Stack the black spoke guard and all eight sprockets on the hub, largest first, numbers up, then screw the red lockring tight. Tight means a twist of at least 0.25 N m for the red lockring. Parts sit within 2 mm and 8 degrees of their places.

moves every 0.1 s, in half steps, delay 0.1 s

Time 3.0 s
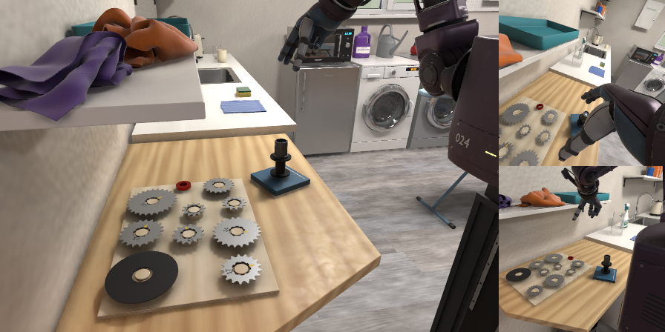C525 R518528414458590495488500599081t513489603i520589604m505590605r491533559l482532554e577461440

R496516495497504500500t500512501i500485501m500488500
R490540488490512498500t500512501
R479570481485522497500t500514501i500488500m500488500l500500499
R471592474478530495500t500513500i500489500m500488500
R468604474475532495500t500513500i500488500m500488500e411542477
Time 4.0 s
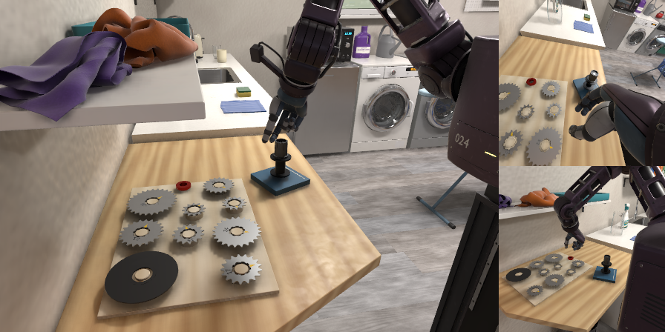C525 R506567404459589483530531590020t513523605i520554606m505556606r491533555l482533550e545480433

R471610474473534496500t500500499m500498500e420614532
R471610474473534496500t501510497i499494498m500493498r500501499l500500499e432616530
R467604470472534497500t500502499i500498499m500499499r500501500l500501500e447614523
R463596461470534499500t501510498i499495499m500495498r500500499l500500499e457612514
R451570447471534503500t501515495i499493498m500493497r500500497l501500498e466596494
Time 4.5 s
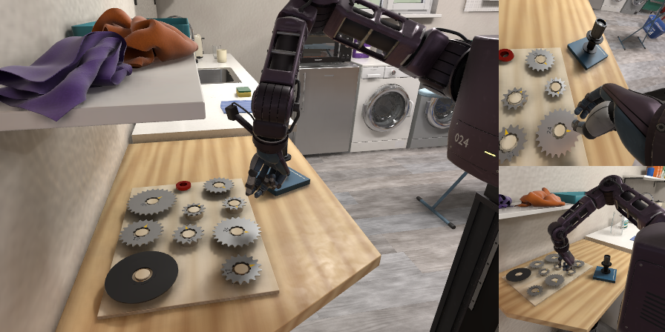C525 R498594396456586476556548568008t513530603i519550604m505551604r492534555l482533550e528509438

R437536430475532508500t502518493i499491497m500491496l501500498e477566472
R427514415476532512500t499491503i501506501m500504502r500500502l500500501e483546451
R422506411476532515500r500500502e486540439
R420512421477530516500
R415522435480528517500i500502501r500500501
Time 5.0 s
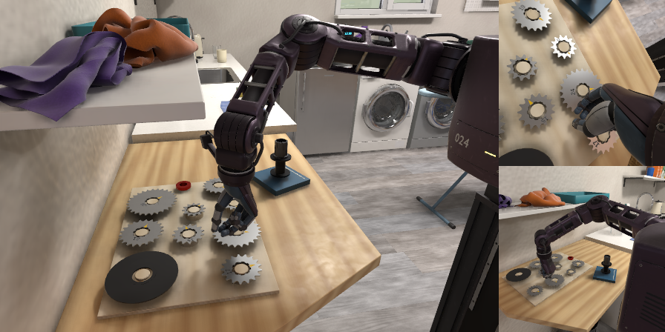C525 R481601380444578474567562541010t513529604i520552605m505551605r492534555l482533550e524521429

R427526452484522516500e494564448
R444520466489516515500m500501500e498552463
R468510480493510511500
R487500490497504505500
hold
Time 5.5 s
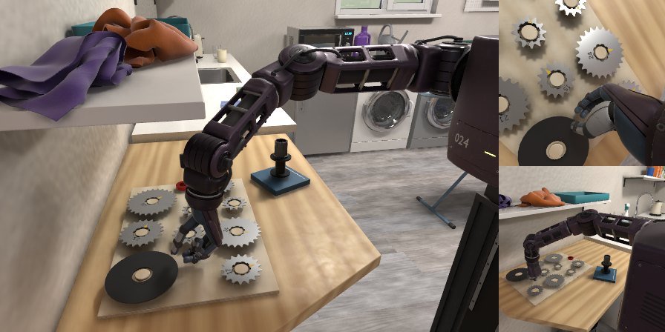C525 R467606371432570476566572523014t513526605i520553605m505553605r492534556l482533550e523533417

hold
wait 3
R503496497
hold
hold
R503500497
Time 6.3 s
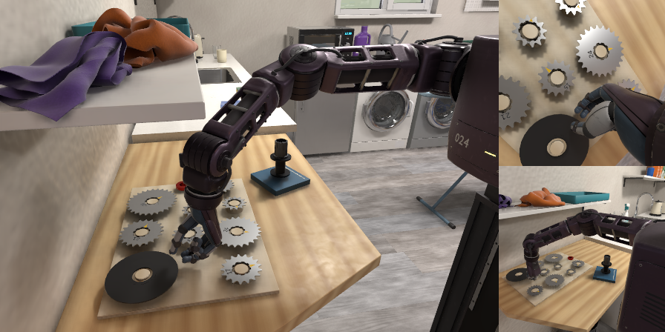C525 R467605370432570476565572523014t513526605i520553605m505553605r492534556l482533550e523533417

R504506492
R506516485
R504518483
R503516485
R497508487
R492504491
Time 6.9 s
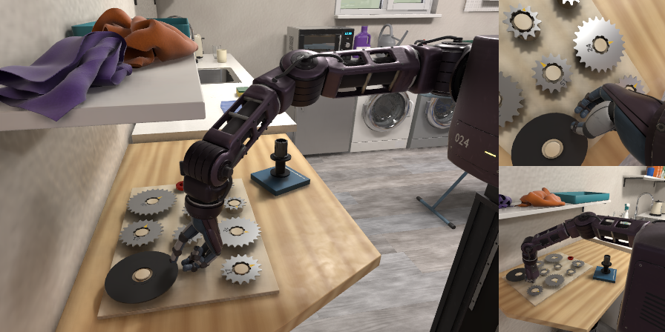C525 R467609367432570476565572523014t513526605i520553605m505552605r492534556l482533550e524536413

R485500491
R481500492m500501501
R481500492
R485500491
Rm500502501
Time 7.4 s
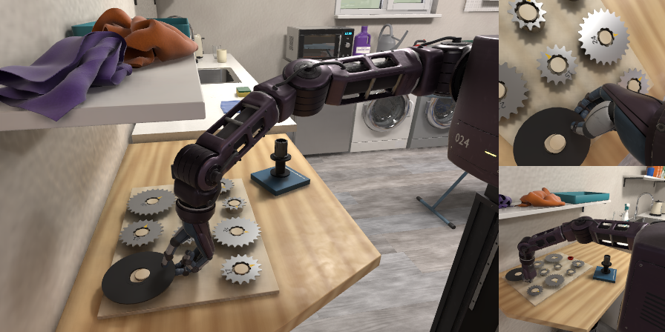C525 R463609366433570476566572523013t513526605i520553605m505551605r492534556l482533550e525540408

R497500497
hold
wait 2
Rt500506500i500495500m500495500
hold
Rt500506500i500494500m500494500
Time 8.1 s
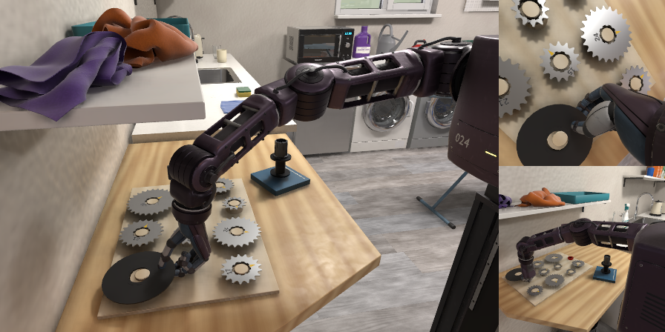C525 R462609365432570476566572523006t513530605i520549606m505548606r492534556l482533550e525541407

Rt500506500i500494500m500494500
Rt500502499i500498499m500496499
Rt502518493i498491496m500493496r500500499l501500499
Rt504532482i496484492m499487491r500500497l501500498
Rt507541472i496480489m498482487
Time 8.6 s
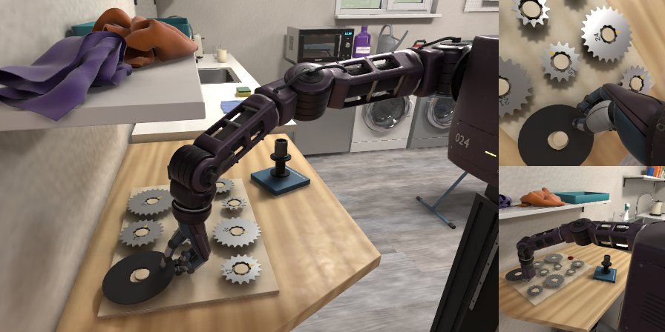C525 R462609365432569476565572523000t513533604i519546605m505545605r492534554l482533549e525540407

R504498499499500506500t507538474l501500498
R506494501497500513500i498480490m499481487r500500498l500500498
R504490502492500522500r500500498
R505486503489500530500t506535476i497481490r500500498l500500498e490474557
R507480502488500536500e494484562
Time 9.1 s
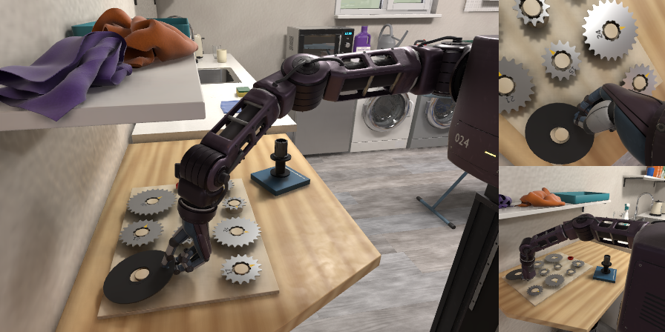C525 R461607366423557473554582520000t513536603i520545605m505544604r492533551l482533546e524536415

R507478499486500540500m499483488r500500498l500501498e497488557
R504478499486500540500
R504480499485500538500t505536475m499485490r500501498l500501498
R503480500486500540500
R503480500486500540500
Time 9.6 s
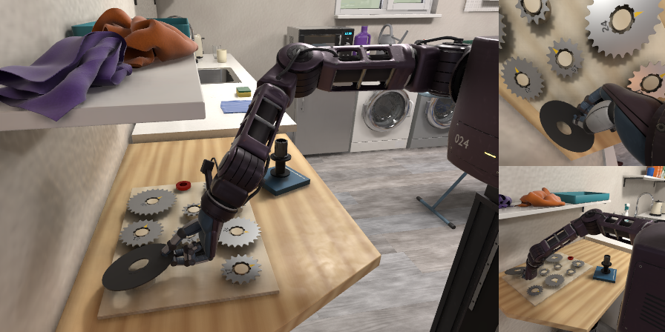C525 R462601366409525468524597509000t514535603i519545605m505542603r492534548l482534544e523534426

R503484497488498533500
R503488497490498526500t504536475m499486491r500501499l500501499
R500490497496500517500
hold
R503496497500500503500
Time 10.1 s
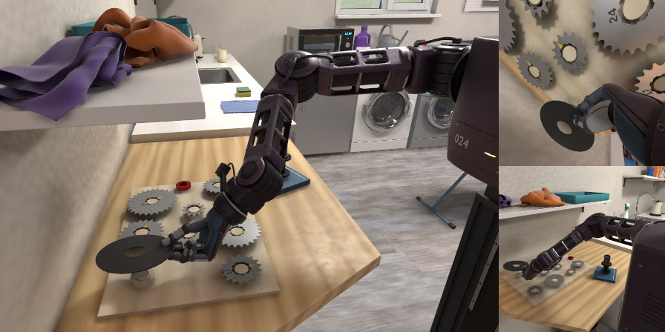C525 R462598366406505467505600502000t514535603i519544605m505542603r492535547l482535542e523538430

Rm499486492r499501499
hold
R502496499
R502484499
R502472499
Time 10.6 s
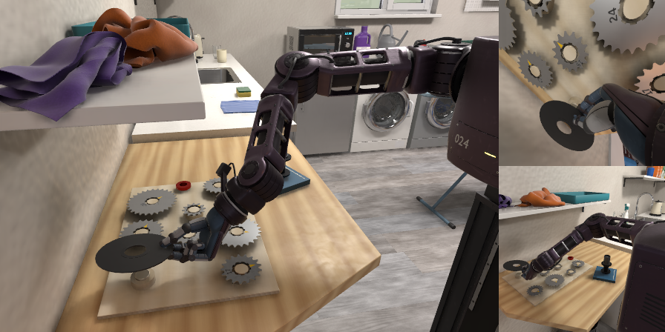C525 R462597366406505466505600502000t514535603i519544605m505543603r491536547l482535542e523538430

R502476499
R503490497
hold
hold
B498497496
B491488484
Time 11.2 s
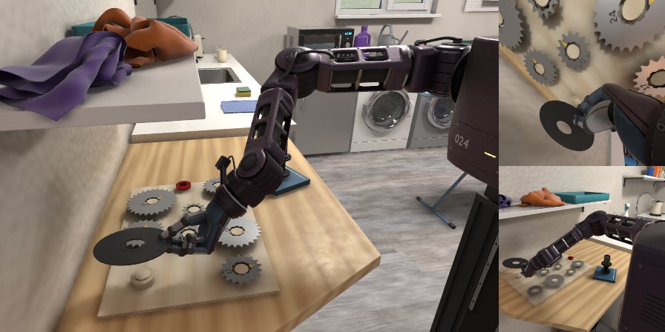C525 R462594366406505466505600502000t514535603i519544605m505543603r491536547l482535542e523536431

Rt503536475 B481475468
B471464454
B465458444
B463456440
B466458444
